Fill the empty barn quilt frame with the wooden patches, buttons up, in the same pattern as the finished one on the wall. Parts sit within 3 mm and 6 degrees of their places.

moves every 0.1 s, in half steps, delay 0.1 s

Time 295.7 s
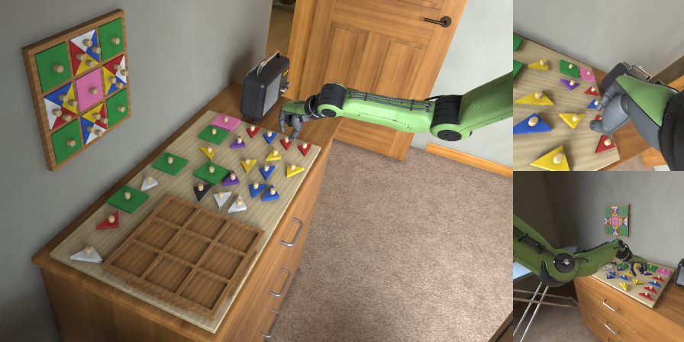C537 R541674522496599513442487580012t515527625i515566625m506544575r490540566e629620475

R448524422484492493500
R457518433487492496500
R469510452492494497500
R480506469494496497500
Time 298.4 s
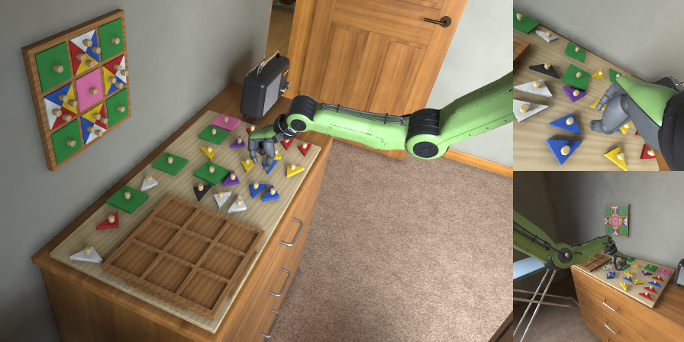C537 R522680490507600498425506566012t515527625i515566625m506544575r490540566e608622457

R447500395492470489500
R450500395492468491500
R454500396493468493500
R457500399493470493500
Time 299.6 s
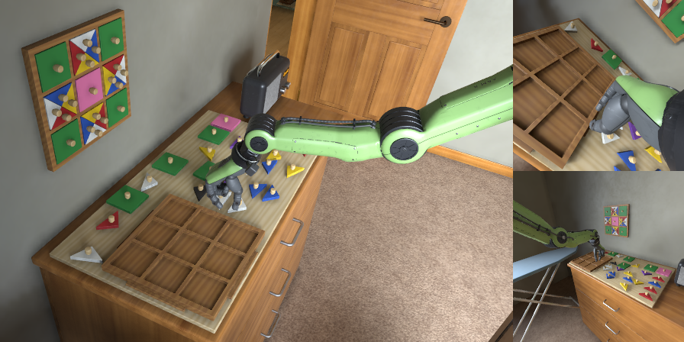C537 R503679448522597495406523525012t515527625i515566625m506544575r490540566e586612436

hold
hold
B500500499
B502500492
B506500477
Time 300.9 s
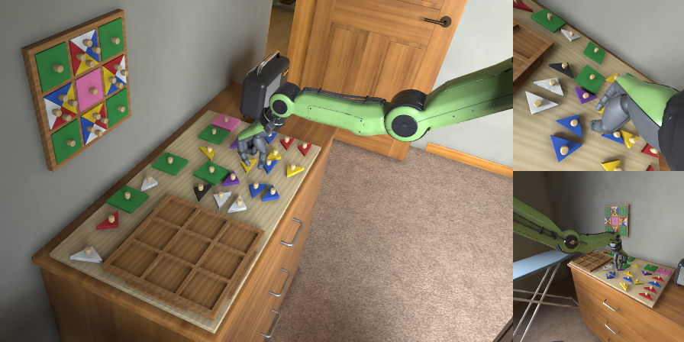C537 R520680495520597489418523553012t515527625i515566625m506544575r490540566e597612459

B510499461
R499498499 B506500477
hold
R497498497
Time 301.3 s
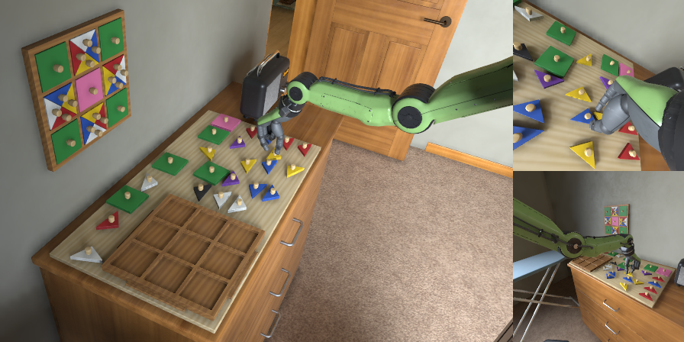C537 R531680512518597486425523562012t515527625i515566625m506544575r490540566e603612467

hold
hold
hold
R500508503501498501500
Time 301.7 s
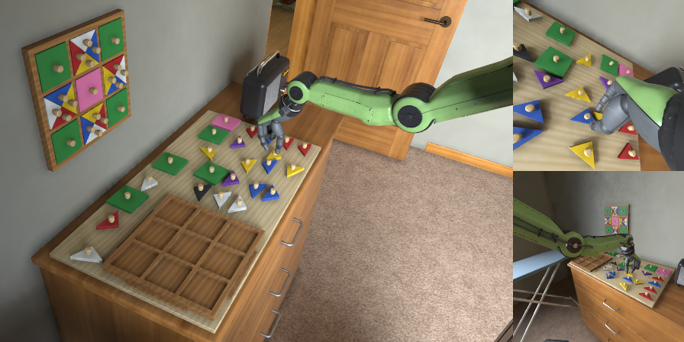C537 R531679512518597486425523562012t515527625i515566625m506544575r490540566e602612467

R500518503503496503500
R503528500507494504500
R503534500508492506500
R506530497507494504500
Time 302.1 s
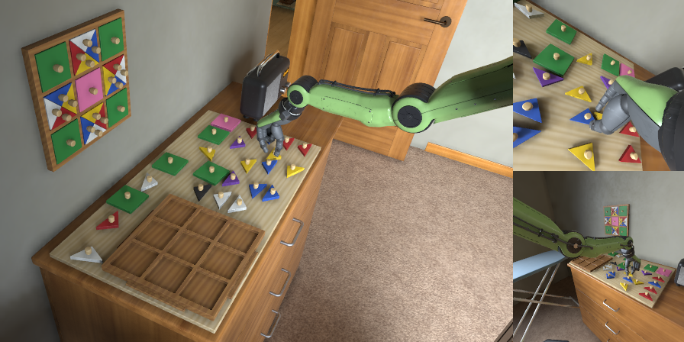C537 R531683512517598489423520561012t515527625i515566625m506544575r490540566e603612467

R503520497504496504500
R501510499
hold
hold
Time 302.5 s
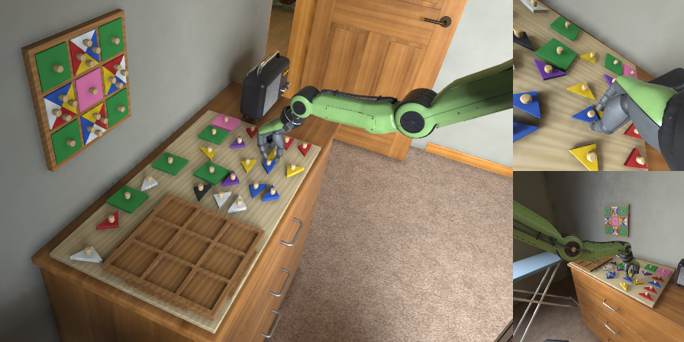C537 R532687512514599493421516559012t515527625i515566625m506544575r490540566e604614466

R500500500
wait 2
R500502497501500504500
R499504496506500509500
R499506493508500514500
R497506491510500518500
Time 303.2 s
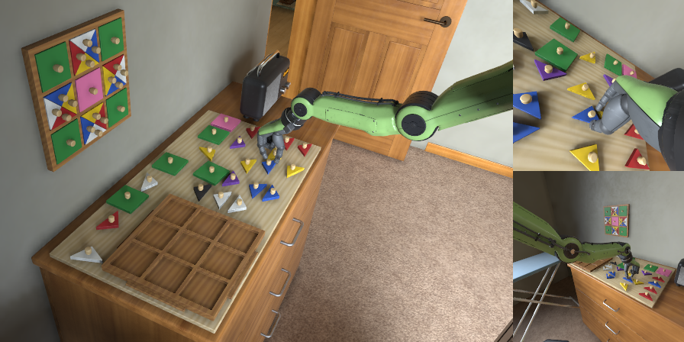C537 R531688512512599495420512559012t515527625i515566625m506544575r490540566e606616465

R497506491507500516500
R499504496504500510500
R499502499
R500502500500500503500
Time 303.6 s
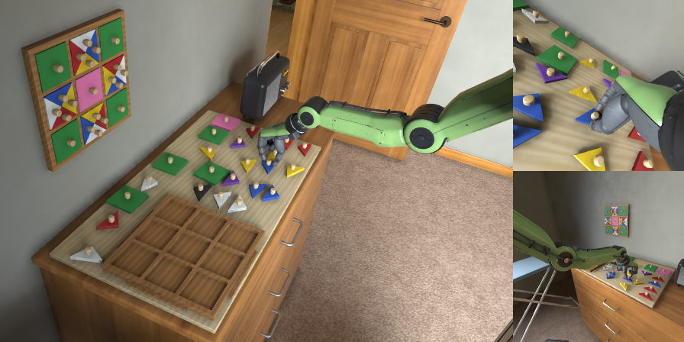C537 R531689511501600500420501560012t515527625i515566625m506544575r490540566e611621461

hold
R501500499
R500498500500500500500
hold
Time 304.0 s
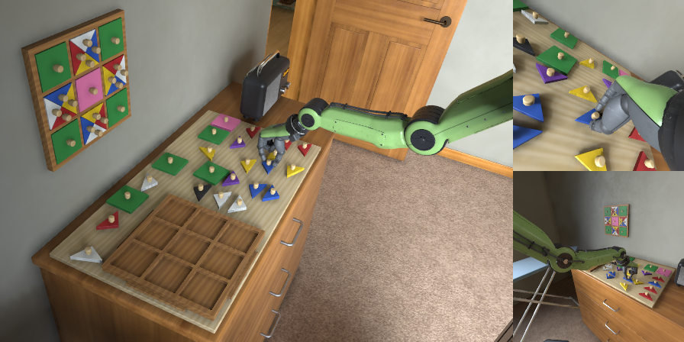C537 R530689511500600500420500560012t515527625i515566625m506544575r490540566e611622461

R500500500
hold
Rt500505500i500496500
Rt500506500i500495500
R499502499t500506500i500495500
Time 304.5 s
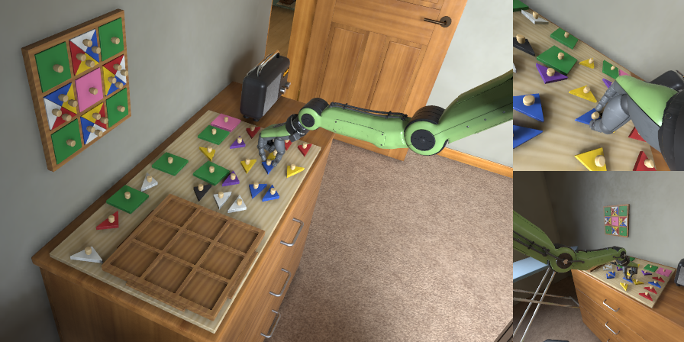C537 R531689511500600500420500560010t515529625i515564626m506544575r490540566e611622461

Rt500505500i501494500
Rt500505500i501495500
R500498500t500503500
Rt500503499i500498499m500500499r500500499
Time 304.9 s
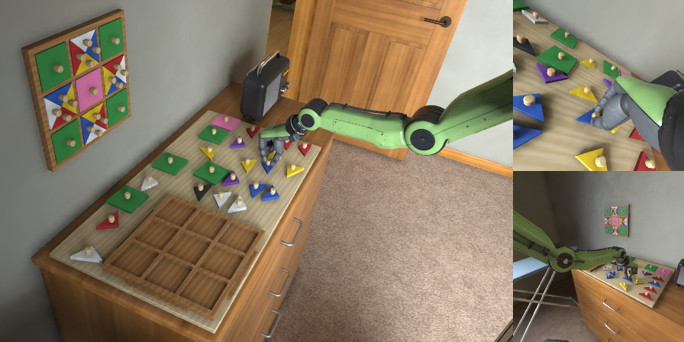C537 R530689511500600500420500560003t515534625i516559626m506544574r490540566e611622461

Rm500500498r500501498
R500498500
R500486500m500500498r500500498
R501472501
